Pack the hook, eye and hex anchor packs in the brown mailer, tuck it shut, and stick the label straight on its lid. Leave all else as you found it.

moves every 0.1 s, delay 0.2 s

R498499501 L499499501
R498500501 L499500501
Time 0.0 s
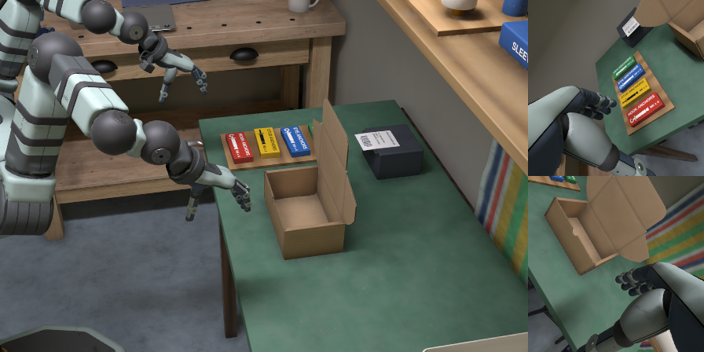C536 R483694494500600500590500543081t513490603i518589604m503590605r489590602e415633521 L459693597499600500411500455080t513510603i518411604m503411605r489410602e378637617

R499500500e503498501 Le502498502
R499500500e504495501 L498500500e503495503
Re505492502 Le504492504
Re507490503 Le505490504
Re508488503 Le506488505
Re509486502 Le507487505
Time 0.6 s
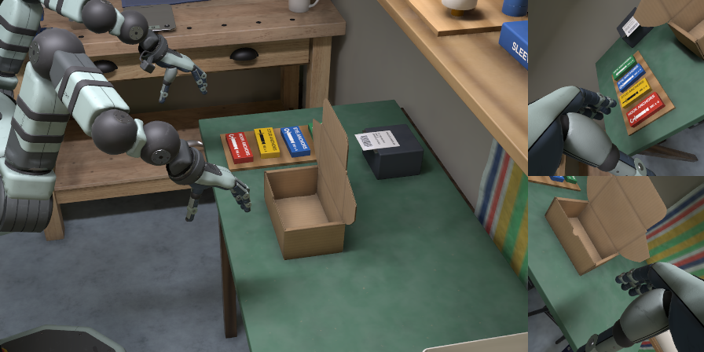C536 R483694494499600500590501544081t513490603i518589604m503590605r489590602e417629522 L458693597499600500411499455080t513510603i518411604m503411605r489410602e379634618

R499500501e510485502 Le507486505
Re511485502 Le508485505
Re511484501 Le508486505
Re511484500 Le509486504
Re512485500 Le508486503
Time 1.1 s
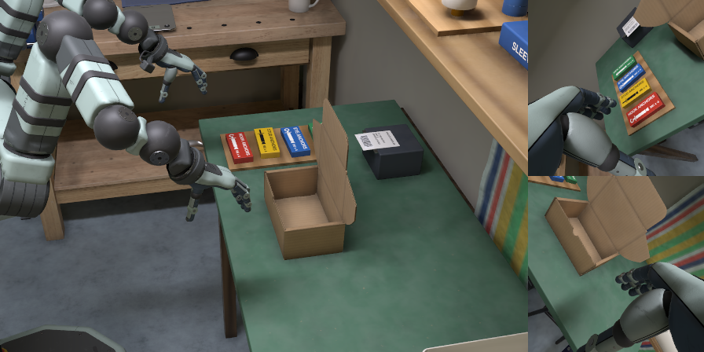C536 R483694494499600500590501543081t513490603i518589604m503590605r489590602e422621522 L458693597499600500411500455080t513510603i518411604m503411605r489410602e382626620

R499499501e511487500 Le508487503
Re510489500 Le507489502
R499498500e509490499 Le507491502
Re507492499 Le505493502
L499498500
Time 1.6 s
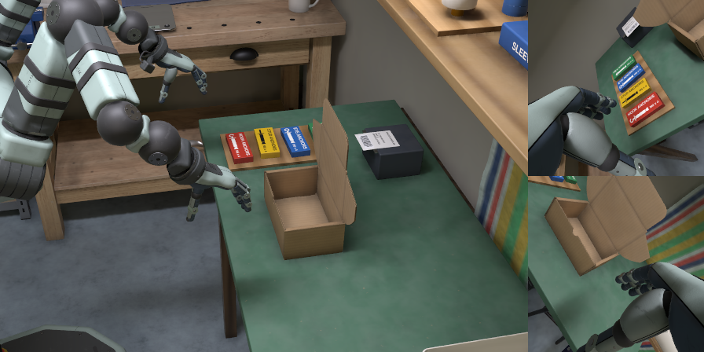C536 R483694494499600500590501544081t513490603i518589604m503590605r489590602e427614522 L458693597499600500411500455080t513510603i518411604m503411605r489410602e386619622

Re503497500 Le502497501
hold
L498499501
R498499501
hold
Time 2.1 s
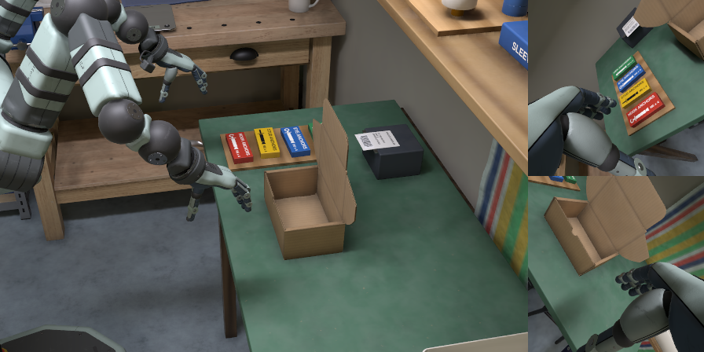C536 R483694494499600499590501543081t513490603i518589604m503590605r489590602e428612522 L459693597499600500410500455080t513510603i518411604m503411605r489410602e387617622

hold
B501499499
B506492492
B514480481
B521468470
B527458461
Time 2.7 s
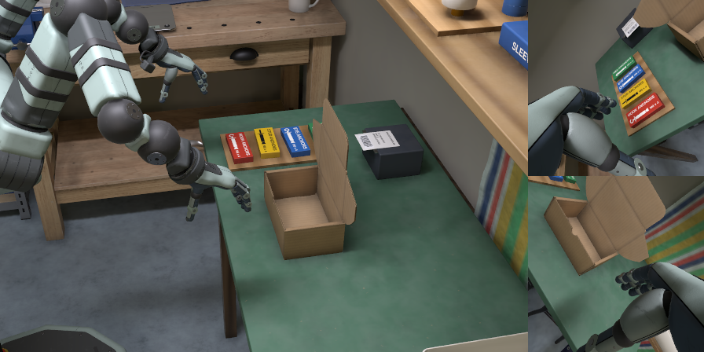C536 R483693492500600499591500542081t513490603i518589604m503590605r489590602e431612518 L460692595500600500410500457080t513510603i518411604m503411605r489410602e393617619

B531452455
B533450453
B531452455
B528458460
B523466468
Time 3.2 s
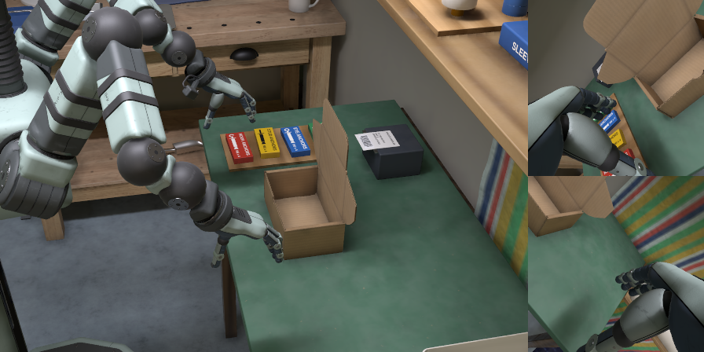C536 R499694455499600500596501528081t513490603i518589604m503590605r489590602e450612489 L493693561499600501404499471080t513510603i518411604m503411605r489410602e429617595

B515477478
B507489489
hold
hold
hold
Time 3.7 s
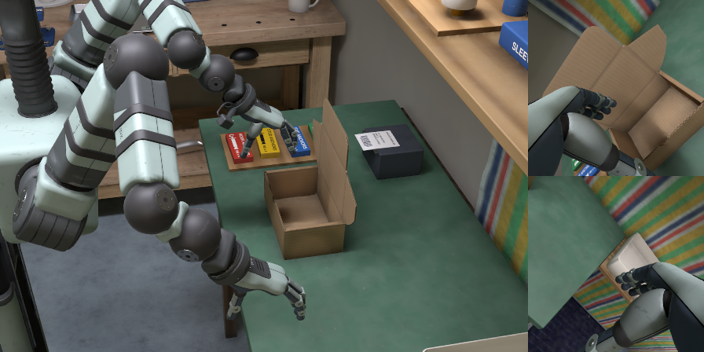C536 R504694434499600500598501519081t513490603i518589604m503590605r489590602e457612477 L507693540499600501402499480080t513510603i518411604m503411605r489410602e443617584

hold
hold
hold
hold
hold
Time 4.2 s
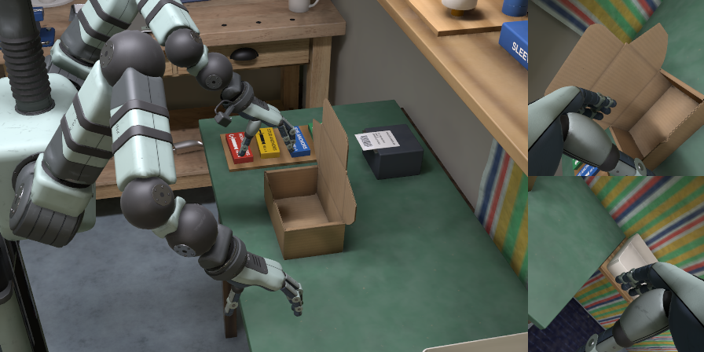C536 R504694435499600500598501519081t513490603i518589604m503590605r489590602e457612476 L506693541499600501402499480080t513510603i518411604m503411605r489410602e443617583

hold
L497503509t500499500i500501500m500501500r500501500
L496508518t500496501i500504501m500504500r500505500
L494513529t500493501i500507501m500508500r500508500
L492517539t500490501i500509501m500510500r500510500
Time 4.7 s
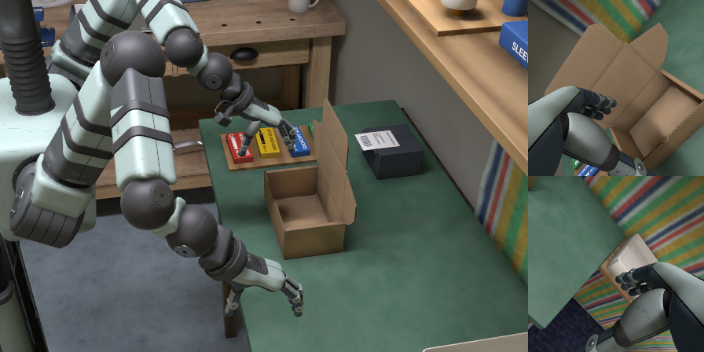C536 R504694435499600500598501519081t513490603i518589604m503590605r489590602e457612476 L505694543500600501402500480080t513510603i518412605m503411605r489410602e443618586

L490520544t500489500i500511500m500511500r500511500
L489521546t500496500i500501500m500501500r500505500
L490520545t500485500i500507500m500504500r500505500
L490520545t500499500i500501500r500501500e490518541
L489520545t500497500i500504500m500505500r500503500
